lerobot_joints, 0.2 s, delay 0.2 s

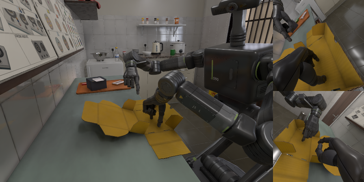R joints 74 48 -51 96 105 -66 -34, 530 -136 912, 6 28 -96, 28 92 28, 0, tips 33 78 94, 29 110 121, 5 40 64, -10 38 59, -22 38 55. L joints 67 27 -49 99 78 -82 -30, 494 40 837, 7 0 -100, -7 100 0, 33, tips 15 -14 125, 15 -79 126, 6 -43 74, -10 -41 66, -22 -39 60. Torso joints 184. Base. Camera 745 562 1169, -29 -90 -33, -95 31 -1
{"right_j1.pos": 74.3, "right_j2.pos": 48.0, "right_j3.pos": -51.4, "right_j4.pos": 96.0, "right_j5.pos": 104.9, "right_j6.pos": -65.8, "right_j7.pos": -34.4, "right_grip.pos": 0, "right_thumb_x.pos": 33.0, "right_thumb_y.pos": 78.0, "right_thumb_z.pos": 94.5, "right_index_x.pos": 29.1, "right_index_y.pos": 110.1, "right_index_z.pos": 121.2, "right_middle_x.pos": 5.1, "right_middle_y.pos": 39.8, "right_middle_z.pos": 63.8, "right_ring_x.pos": -10.1, "right_ring_y.pos": 37.9, "right_ring_z.pos": 58.9, "right_little_x.pos": -22.1, "right_little_y.pos": 37.8, "right_little_z.pos": 54.9, "left_j1.pos": 67.0, "left_j2.pos": 27.5, "left_j3.pos": -48.9, "left_j4.pos": 99.4, "left_j5.pos": 78.3, "left_j6.pos": -82.0, "left_j7.pos": -30.0, "left_grip.pos": 34, "left_thumb_x.pos": 15.0, "left_thumb_y.pos": -13.8, "left_thumb_z.pos": 124.9, "left_index_x.pos": 14.7, "left_index_y.pos": -79.4, "left_index_z.pos": 125.6, "left_middle_x.pos": 6.3, "left_middle_y.pos": -43.3, "left_middle_z.pos": 74.4, "left_ring_x.pos": -9.8, "left_ring_y.pos": -40.6, "left_ring_z.pos": 66.2, "left_little_x.pos": -21.6, "left_little_y.pos": -38.9, "left_little_z.pos": 59.8, "t1.pos": 183.8, "forward.pos": 0.0, "left.pos": 0.0, "turn_left.pos": 0.0}

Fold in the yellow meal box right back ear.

{"right_j1.pos": 72.3, "right_j2.pos": 44.7, "right_j3.pos": -49.1, "right_j4.pos": 87.3, "right_j5.pos": 116.6, "right_j6.pos": -71.6, "right_j7.pos": -33.0, "right_grip.pos": 0, "right_thumb_x.pos": 32.5, "right_thumb_y.pos": 78.3, "right_thumb_z.pos": 94.5, "right_index_x.pos": 29.1, "right_index_y.pos": 110.4, "right_index_z.pos": 121.4, "right_middle_x.pos": 5.1, "right_middle_y.pos": 39.8, "right_middle_z.pos": 63.7, "right_ring_x.pos": -10.1, "right_ring_y.pos": 37.9, "right_ring_z.pos": 58.8, "right_little_x.pos": -21.4, "right_little_y.pos": 37.4, "right_little_z.pos": 55.2, "left_j1.pos": 66.3, "left_j2.pos": 27.7, "left_j3.pos": -49.0, "left_j4.pos": 99.3, "left_j5.pos": 78.2, "left_j6.pos": -81.5, "left_j7.pos": -30.6, "left_grip.pos": 33, "left_thumb_x.pos": 14.1, "left_thumb_y.pos": -13.8, "left_thumb_z.pos": 123.9, "left_index_x.pos": 14.8, "left_index_y.pos": -78.5, "left_index_z.pos": 125.6, "left_middle_x.pos": 6.3, "left_middle_y.pos": -43.3, "left_middle_z.pos": 74.8, "left_ring_x.pos": -9.9, "left_ring_y.pos": -40.9, "left_ring_z.pos": 66.2, "left_little_x.pos": -21.4, "left_little_y.pos": -39.0, "left_little_z.pos": 59.8, "t1.pos": 183.4, "forward.pos": 0.1, "left.pos": 0.0, "turn_left.pos": 0.0}
